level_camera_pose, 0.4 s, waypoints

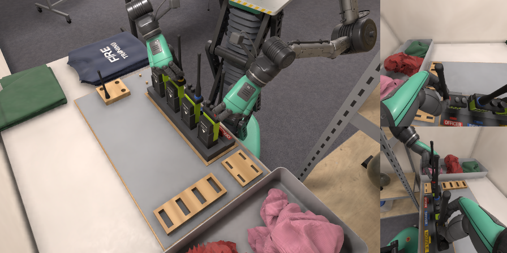R -38 554 665, 44 87 20, 10 18 -98, 11, tips 14 32 124, 24 58 125, 7 59 125, -9 40 58, -21 40 53. L 84 556 501, -33 88 35, 48 -16 86, 11, tips 14 -31 124, 23 -56 125, 5 -58 125, -9 -40 60, -21 -39 54. Base. Camera 786, 0 79 62, 100 0 0
R491638416544587520510518402011t500500500i500500500m500500500r500500500l500500500 L521639375467588535548484586011t500500500i500500500m500500500r500500500l500500500 B500500500

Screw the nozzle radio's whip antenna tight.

R491639417543587477428518433000t504519494i498491496m499489495r499501499l500502498 L520639375499588548593484533000t503481493i499507497m500512494r499499498l500499497
